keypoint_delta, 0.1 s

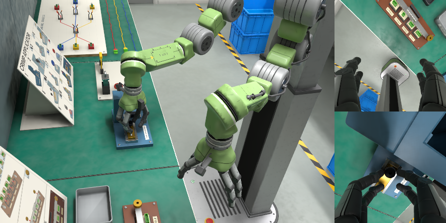R -70 827 946, 0 100 0, 72 0 69, 25, tips 18 -20 147, 18 21 146, -18 22 146, -18 -22 147. L 154 684 568, 0 100 0, -82 0 57, 126, tips 18 74 147, 18 -74 147, -18 -74 147, -18 74 147. Base. Camera 1681, 4 62 78, 100 -7 0

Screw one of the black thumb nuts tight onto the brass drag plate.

R501501499506499506495499495t500505500i500496500m500495500r500504500 L500500500 B500500500
